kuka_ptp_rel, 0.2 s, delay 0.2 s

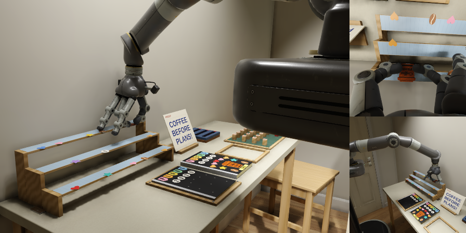R joints 20 74 12 45 -30 70 -131, 792 -200 138, 5 1 -100, -17 98 1, 23, tips 0 -25 158, 30 114 165, 0 21 161, -30 119 162. Torso joints 909. Base. Camera -62 492 399, 67 -71 -21, -73 -69 2

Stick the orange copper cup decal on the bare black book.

PTP_REL {A1 0.05, A2 -0.30, A3 -0.01, A4 -0.01, A5 -0.05, A6 0.37, A7 -0.20}
GRIP(8.1)
SET_ring({ring_x 0.0, ring_y -0.9, ring_z 0.5})
